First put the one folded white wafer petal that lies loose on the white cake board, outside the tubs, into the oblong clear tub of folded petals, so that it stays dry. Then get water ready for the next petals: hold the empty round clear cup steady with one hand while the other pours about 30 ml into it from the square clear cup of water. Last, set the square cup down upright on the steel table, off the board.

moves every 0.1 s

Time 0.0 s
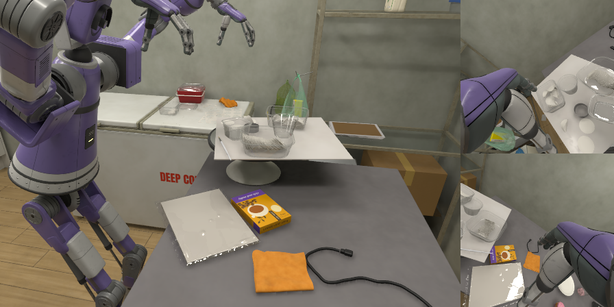C526 R463530462500600500598500481096t515488623i521606624m504606625r487607622e419506397 L506541566500600500402500519096t515512623i521394624m504394625r487393622e424525605

Lr500501500
L501502500500499500500t500494501i500506501m500506500r500506500
L502506500500497500500t500489501i500511501m500512500r500512500
L503513500500493500500t500489501i500512501m500512500r500512500
L505519501500489500500t500487500i500512500m500512500r500512500
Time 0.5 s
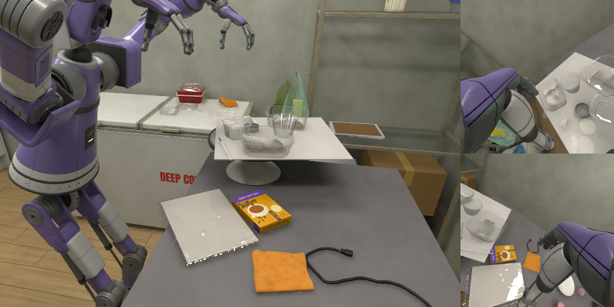C526 R463530462500600500598500481096t515488623i521606624m504606625r487607622e419506397 L507544566500600500401500512080t515501624i521406626m504405625r488405622e424526605

L508525502500486500500t500488500i500511500m500512500r500512500
L510530502500483500500t500498500i500499500m500501500r500505500
L510533501500482500500t500487500i500506500m500504500r500506500
L510533501500482500500t500497500i500503500m500503500r500502500
L509533501500482500500t500496500i500503500r500504500
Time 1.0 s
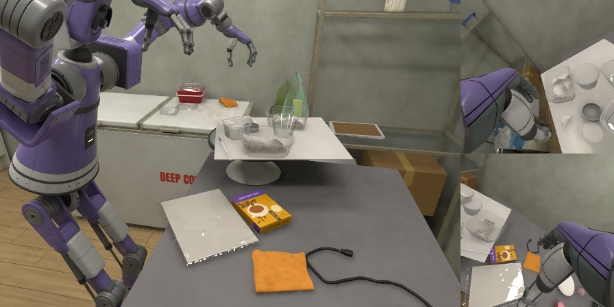C526 R463530462500600500598500481096t515488623i521606624m504606625r487607622e419506397 L512561567500600500402500481058t515488625i521416626m504414625r488415622e426527605

L509533501500482500500t500499500i500501500m500501500
L510533501500482500500t501483498i500509499m500504499
L510533501500481500500t499500500i500502500m500502500
L510532501500482499500t500494500i500504500m500504500
L510533502500481499500t499509500i500497500m500500501
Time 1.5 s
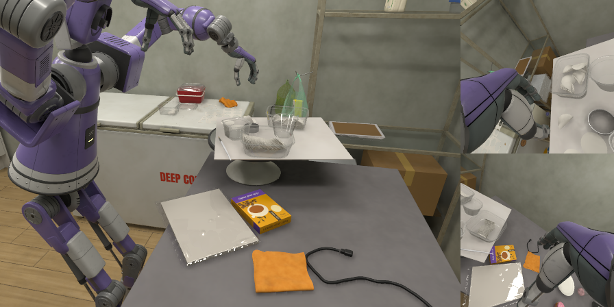C526 R463530462500600500598500481096t515488623i521606624m504606625r487607622e419506397 L517578568500600500414500449049t515483624i521420626m504418625r488417622e433523600

L510533502500481500500
L510533501500481500500t500506500m500499500
L509531501500483500500
L508527501500485499500
L506520501500489499500
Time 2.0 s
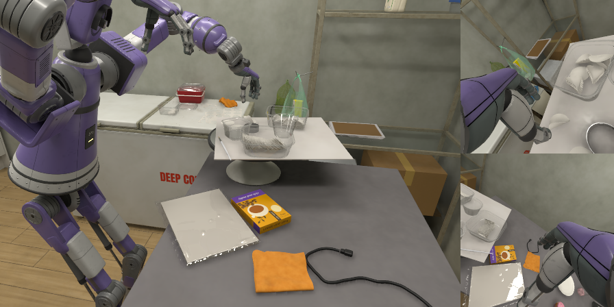C526 R463530462500600500598500481096t515488623i521606624m504606625r487607622e419506397 L522594568500600500433500425056t515489624i521418625m504418625r488417622e445522591

L504514500500492500500
L502507500500496500500
L501502500
hold
hold
L500507500500499500500
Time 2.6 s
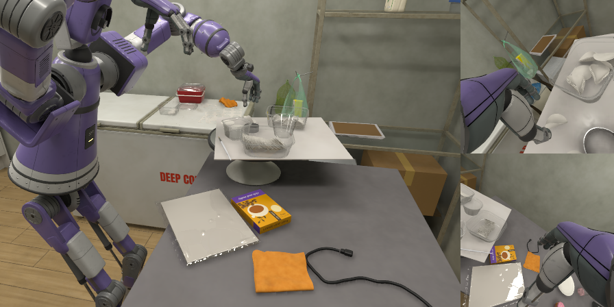C526 R463530462500600500598500481096t515488623i521606624m504606625r487607622e419506397 L523597568500600500437500422056t515489624i521418625m504418625r488417622e448522589

L500515500
L500525500
L500530500500499500500
L500530500
L501524500
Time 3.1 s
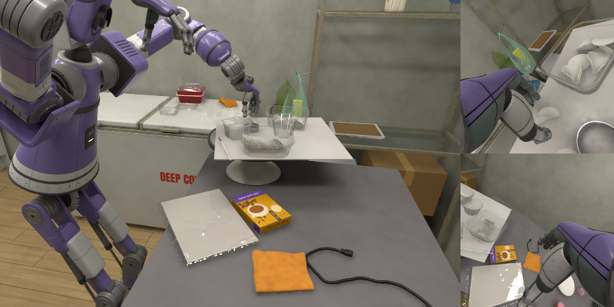C526 R463530462500600500598500481096t515488623i521606624m504606625r487607622e419506397 L523609568500600500439500421056t515489624i521418625m504418625r488417622e452526587

L500517500
L500510500
hold
L500501500
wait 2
Lt500494500i500506500m500506500r500506500
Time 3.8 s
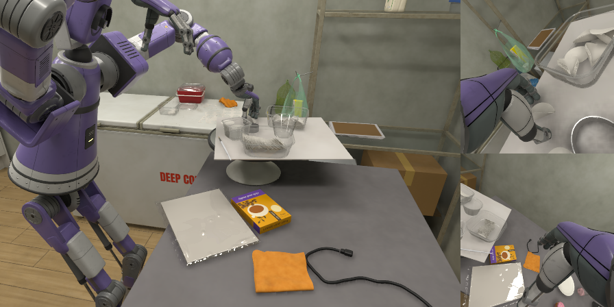C526 R463530462500600500598500481096t515488623i521606624m504606625r487607622e419506397 L523614568500600500439500421056t515489624i521418625m504418625r488417622e454528587

Lt500488500i500511500m500511500r500511500
Lt500488500i500512500m500512500r500512500
Lt500489500i500512500m500512500r500512500
Lt500490500i500510500r500507500
Lt500495500i500505500m500505500r500505500
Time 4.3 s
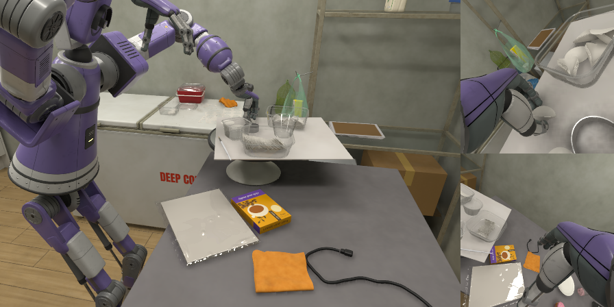C526 R463530462500600500598500481096t515488623i521606624m504606625r487607622e419506397 L523614568500600500439500421026t515474625i521434625m504433625r488433622e454528587

Lt500496500i500504500m500504500r500504500
Lt500498499m500502499r500506500
Lt500498499r500507500
Lt500497499i500503499m500501499r500506500
Lm500501500
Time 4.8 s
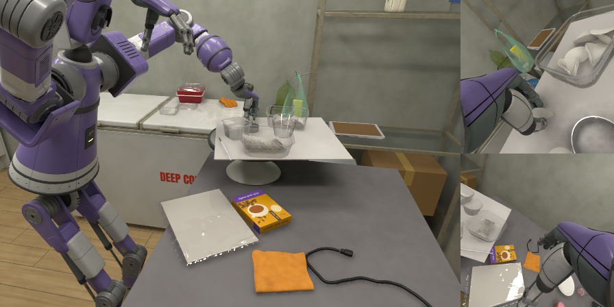C526 R463530462500600500598500481096t515488623i521606624m504606625r487607622e419506397 L523614568500600500439500421019t515470624i521437625m504436625r488441622e454528587

hold
Lt500499500
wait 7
L500499500
L500496500
L500489500500501500500
L500480500500503500500
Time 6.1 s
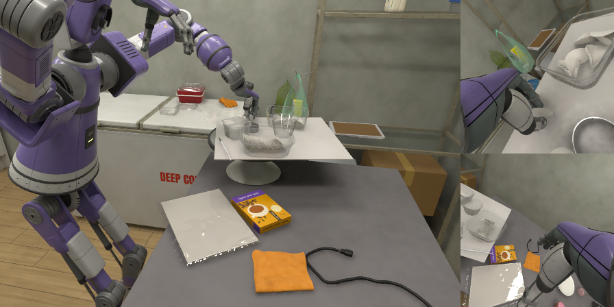C526 R463530462500600500598500481096t515488623i521606624m504606625r487607622e419506397 L523612568500600500438500421017t515470624i521439625m504437625r488442622e453528587

L500470500500507500500
L500461500500511500500
L500462500500512500500
L500471500500509500500
L500483500500505501500
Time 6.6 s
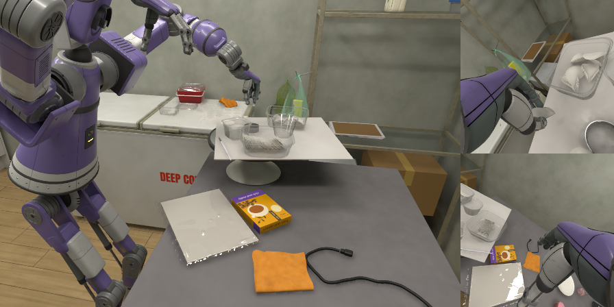C526 R463530462500600500598500481096t515488623i521606624m504606625r487607622e419506397 L523595568500600500426500432017t515470624i521439625m504437625r488442622e445523592

L500492500
L500499500500501500500
hold
hold
L504500499500501500500
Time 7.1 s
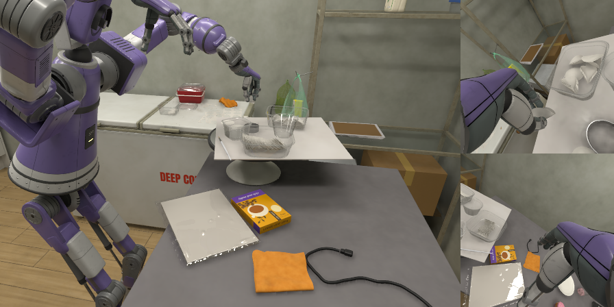C526 R463530462500600500598500481096t515488623i521606624m504606625r487607622e419506397 L523593568500600500425500434017t515470624i521439625m504437625r488442622e444523593

L509500498500504500500
L516500496500508500500
L522500494500511500500
L528500491500514500500
L532500490500516500500
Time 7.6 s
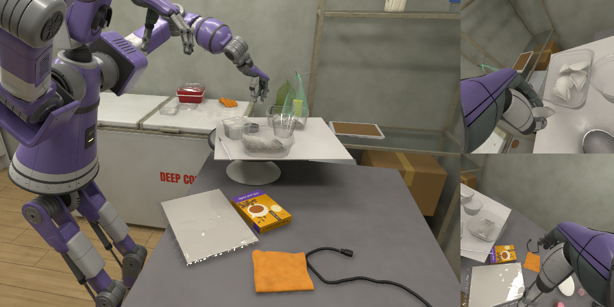C526 R463530462500600500598500481096t515488623i521606624m504606625r487607622e419506397 L532593566499600500415500447017t515470624i521439625m504437625r488442622e448523589

L534500490500518499500
L535500491500518499500
L534501491499517499500
L532502491499516499500
L527508492500514499500
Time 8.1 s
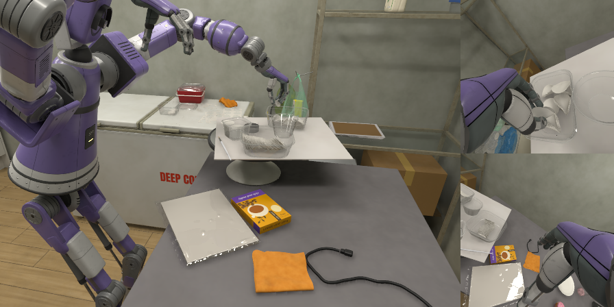C526 R463530462500600500598500481096t515488623i521606624m504606625r487607622e419506397 L550594561500600500403500475017t515469624i521439625m504437625r488442622e458528582

L520514494500510500500
L512520497500506500500
L506523499500503499500
L502521499
L500517499
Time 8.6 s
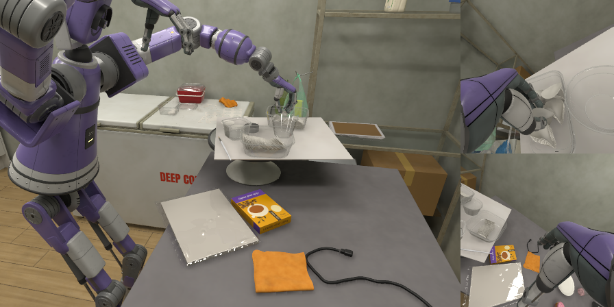C526 R463530462500600500598500481096t515488623i521606624m504606625r487607622e419506397 L556603559500600500401500486017t515469624i521439625m504437625r488442622e463534579

L500512500
L500507500
L500503500
hold
hold
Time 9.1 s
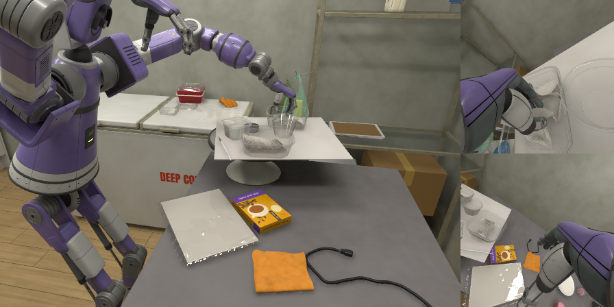C526 R463530462500600500598500481096t515488623i521606624m504606625r487607622e419506397 L556607559500600500401500486017t515469624i521439625m504437625r488442622e464536579

R503504504501499500500
R507509509503497499500 Lt500502500i500497500m500498500r500496500
R513516517505494499500 Lt500507501i500492501m500493501r500490500
R518522523506492498500 Lt500510501i500489501m500490501r500485500
R522528529508490498500 Lt500508500
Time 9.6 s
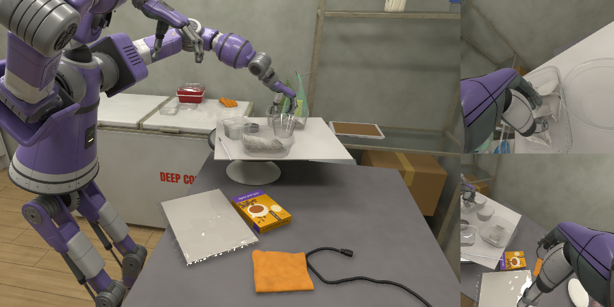C526 R469538470502600507600499490096t515488623i521606624m504606625r487607622e424510398 L556607559500600500401500486032t515477625i521430626m504430626r488431622e464536579

R525531533510488497500 L500498500i500495500m500495500r500493500
R526533535510488497500e523522503 L500493500r500497500
R527534535510488497500e523523505 L500487500
R527534536510488497500 L500479500
R527533535511488497500 L500474500
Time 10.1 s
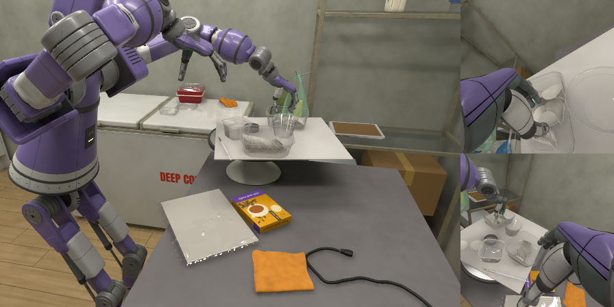C526 R483555489502597525599495512096t515488623i521606624m504606625r487607622e437521401 L556600559500600500401500486038t515479624i521427626m504426626r487426622e463534579

R527534535511488497500 L499472498498502499500
R527534534510488497500 L498475495496503499500
R527534535510488497500 L497481491493505497500
R528534535511489497500 L496486488491507495500
R528535535511489497500 L495492486489510494500
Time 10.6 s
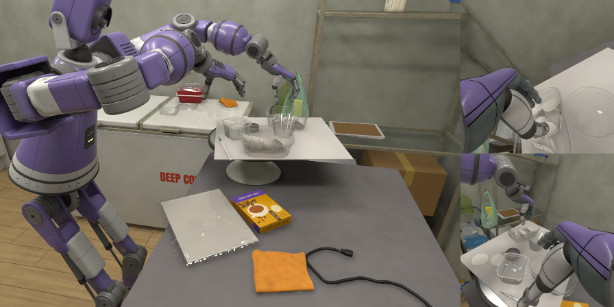C526 R497573509499590543594486531096t515488623i521606624m504606625r487607622e449540408 L555590554506599489400505494038t515479624i521427626m504426626r487426622e458531583

R527533534510489497500 L495495484487511494500
R525530531509489497500 L494497484486510494500
R523527528508490498500 L494496483486510493500
R517520520506494498500e507518516 L494496483487511493500
R511513512504497498500 L494496483487511493500
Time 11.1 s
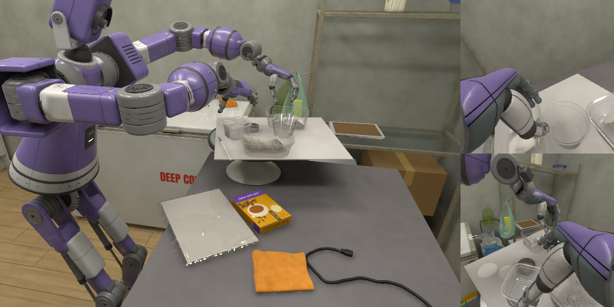C526 R508586523494584554587478544096t515488623i521606624m504606625r487607622e456555418 L552587544513592464402518511038t515479624i521427626m504426626r488426622e454538592

R506505505502498499500 L494497485488509494500
R502502502501499500500 L495498487489508495500
L497498491492506496500
L499499495495503497500
hold
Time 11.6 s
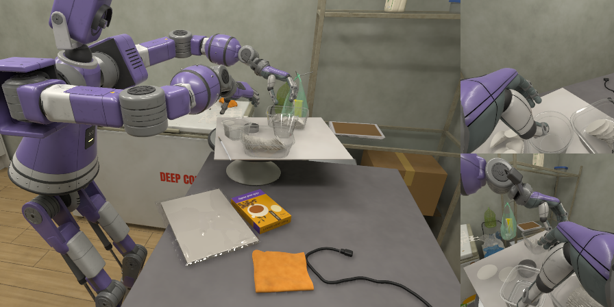C526 R508587524493583555586477545096t515488623i521606624m504606625r487607622e456557419 L550586539515585450406528518038t515479624i521427626m504426626r488426622e452546596

L500500499499501500500
hold
hold
hold
Lt500507501i500491500m500497500
Lt499525500i500472496m500482499r500490500
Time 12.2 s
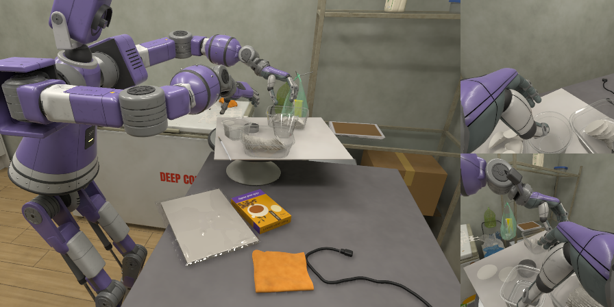C526 R508587524494583555586477545096t515488623i521606624m504606625r487607622e456557419 L550586539515585449406528519044t515483625i521422626m504425626r487426622e452546596

Lt499542493i500460491m500462493r500474498
Lt500546485i500456483m500455487r500455489
Lt499533484i500471487m500462485r500456485
Lt500518487i500482489
Lt501507493m500489493
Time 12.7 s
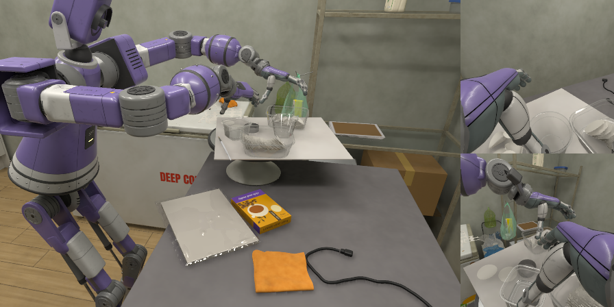C526 R508587524494583555586477545096t515488623i521606624m504606625r487607622e456557419 L550586539515585449406528519096t514534609i521372609m504373610r487374608e452546596

Lt501503496r500494495
hold
Rt500497499i500504498m500502499
Rt499489495i500513494m500508496r500505498
Rt498482489i500519488m500515490r500509495
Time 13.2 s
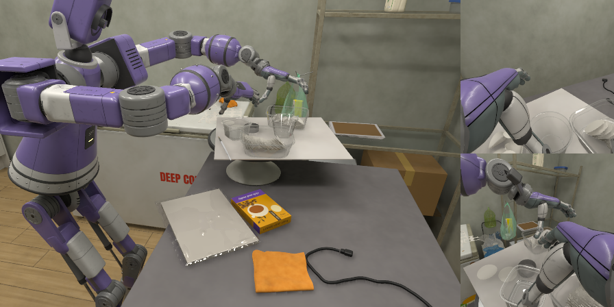C526 R508587524494583555586477545096t514482621i521612622m504611623r487609621e456557419 L550586539515585449406528519096t515536606i521370607m504369608r487369604e452546596

Rt501480486i500520486m500516489r500518488
Rt500486488i500514488m500516488r500519486
Rt502492492i500508492m500511491
Rt499497496r500508493
Rt500499498
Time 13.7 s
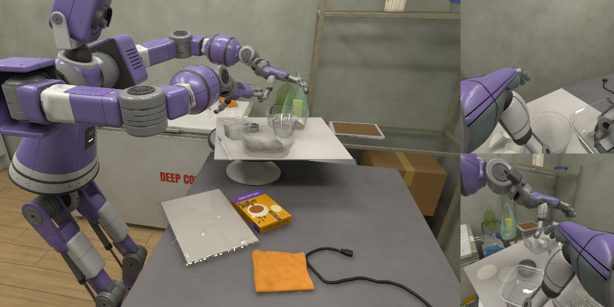C526 R508587524494583555586477545096t515464606i521630607m504630608r487630605e456557419 L550586539515585449406528519096t515536606i521370607m504369608r487369604e452546596

Rt500502502i500496503m500497503r500496503 Lt500498503i500503503m500503503r500502503
R500504501t501508507i500490508m500491508r500489509 L500504499t500492507i500508507m500509507r500508507
R499509503t500512510i500488510m500488510r500488510 L500509497500501500500t500488510i500512510m500512510r500512510
R499516505500501500500i500488509m500487509r500488509 L501517495500502500500i500513509m500512509r500513510
R499522507t500508506i500495504m500494504r500494504 L502523494500503500500t500492505i500509506m500510507r500510507
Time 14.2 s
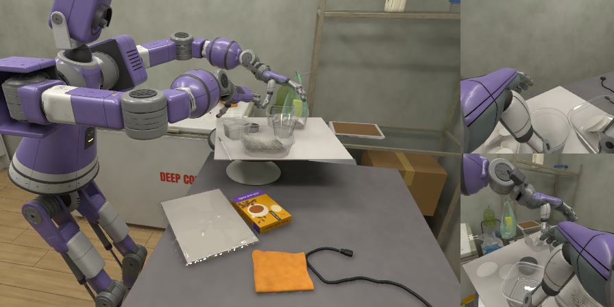C526 R508592525494583555587477544096t515475616i521617618m504617619r487617616e457559420 L551591537514585449406528521096t515525616i521383617m504382618r487382615e453548595

R499526508t500505503i500494503m500495503r500495503 L502526493500504500500t500495503i500506504m500505504
R499528508t500504502i500497502 L502527493500504500500t500496502m500504502r500503502
R499526507500501500500t500502501i500497501m500499500 L502526493500503500500t500496502e509512493
R499523506t500506502i500490504m500494502 L502524493500503500500t500503499i500502501m500502501e509508492
R499519505t500497499i500500501m500499501 L502519494t500505497i500501500m500500501e506506494
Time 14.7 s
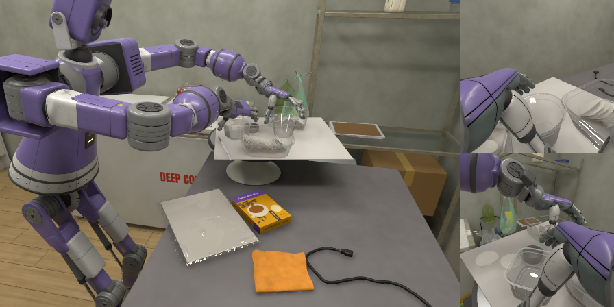C526 R508605529494583555587477543096t515482620i521609621m504612621r487614618e457567424 L552604533510585448408528527096t515521618i521388620m504387622r487386618e457554592

R499516505t500502500i500501500m500500501 L501516496t500499500e504506496
R499511504t500515504i500494502m500497501 L501511498t500498501i500501501
R500506502t500501500i500501499m500501500 L500506498t500499500i500499500
R500503500t500497499 L500503499t500500501m500501500
R500501500 Lt500499500i500501500
